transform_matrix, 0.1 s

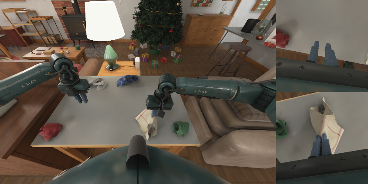R 396 -83 869, 0 12 -99, -4 99 12, 3. L 447 282 921, -1 0 -100, 1 -100 0, 18. Base. Head 0 45. Camera 111 0 1320, 71 0 -71, 0 -100 0
right matrix: -0.999 -0.035 -0.003 0.396 -0.035 0.992 0.118 -0.083 -0.001 0.118 -0.993 0.869; gripper: 0.003
left matrix: 1.000 0.013 -0.009 0.447 0.013 -1.000 0.001 0.282 -0.009 -0.001 -1.000 0.921; gripper: 0.018
base: 0.000 0.000 0.000
head: -0.001 0.786

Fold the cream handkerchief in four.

right matrix: -0.999 -0.035 -0.003 0.396 -0.035 0.988 0.153 -0.099 -0.002 0.153 -0.988 0.855
